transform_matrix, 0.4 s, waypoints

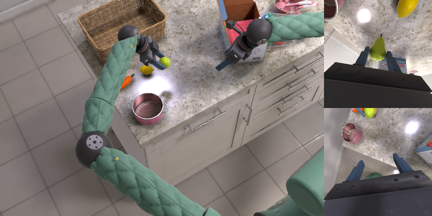R 699 -128 243, 35 38 -86, 53 -83 -15, 83. L 896 36 132, -25 -50 -83, 88 -47 2, 48. Camera -45 522 1500, 47 -23 -85, -51 -86 -5
right matrix: 0.774 0.530 0.347 0.699 0.402 -0.834 0.377 -0.128 0.489 -0.153 -0.859 0.243; gripper: 0.083
left matrix: 0.401 0.881 -0.250 0.896 0.726 -0.472 -0.500 0.036 -0.559 0.019 -0.829 0.132; gripper: 0.048

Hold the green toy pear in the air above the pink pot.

right matrix: 0.519 0.752 0.407 0.734 0.475 -0.649 0.594 -0.043 0.711 -0.115 -0.694 0.219; gripper: 0.075
left matrix: 0.256 0.894 -0.367 0.847 0.510 -0.448 -0.734 0.087 -0.821 0.000 -0.571 0.148; gripper: 0.045
